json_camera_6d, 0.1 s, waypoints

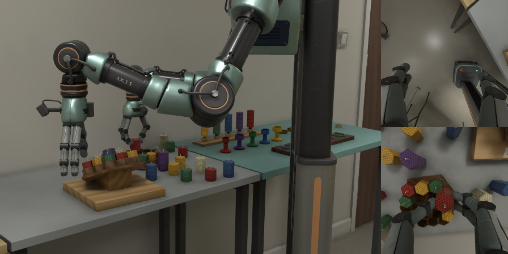R -201 47 2085, 0 98 21, -80 13 -59, 28, tips 0 -23 145, 12 22 146, -12 23 146. L -258 75 1309, 0 98 22, 3 -22 98, 126, tips 0 75 145, 12 -74 147, -12 -74 147. Base. Camera 608, 1 -98 -22
{"right": {"position": [-0.201, 0.047, 2.085], "rotation": [0.602, 0.172, -0.780, -0.799, 0.128, -0.588], "gripper": 0.028, "thumb": [0.000, -0.023, 0.145], "index": [0.012, 0.022, 0.146], "middle": [-0.012, 0.023, 0.146]}, "left": {"position": [-0.258, 0.075, 1.309], "rotation": [-1.000, -0.009, 0.027, 0.028, -0.219, 0.975], "gripper": 0.126, "thumb": [0.000, 0.075, 0.145], "index": [0.012, -0.074, 0.147], "middle": [-0.012, -0.074, 0.147]}, "base": [0.000, 0.000, 0.000]}

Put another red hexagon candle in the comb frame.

{"right": {"position": [-0.207, 0.051, 2.095], "rotation": [0.642, 0.167, -0.748, -0.767, 0.139, -0.627], "gripper": 0.013, "thumb": [0.000, -0.008, 0.140], "index": [0.012, 0.010, 0.142], "middle": [-0.012, 0.011, 0.143]}, "left": {"position": [-0.258, 0.075, 1.309], "rotation": [-1.000, -0.010, 0.026, 0.028, -0.219, 0.975], "gripper": 0.126, "thumb": [0.000, 0.075, 0.145], "index": [0.012, -0.074, 0.147], "middle": [-0.012, -0.074, 0.147]}, "base": [0.000, 0.000, 0.000]}
